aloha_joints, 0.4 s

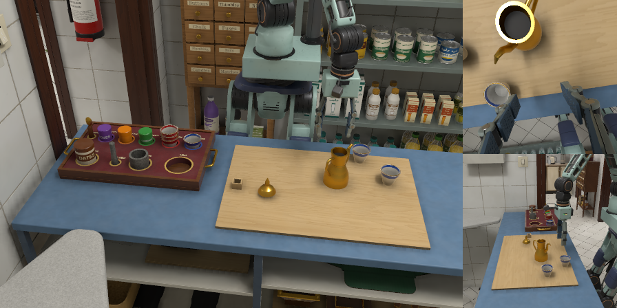R joints -25 26 3 113 -2 41 24, 423 206 119, 0 0 -100, 10 -100 0, 72. Torso joints 417. Base. Camera 1681 76 904, -81 -11 -58, -14 99 0
[-0.442, 0.452, 0.053, 1.974, -0.043, 0.716, 0.423, 0.52, 0.417, 0.000, 0.000, 0.000]

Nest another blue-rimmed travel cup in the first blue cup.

[-0.553, 0.583, 0.104, 1.831, -0.090, 0.729, 0.426, 0.52, 0.417, 0.000, 0.000, 0.000]
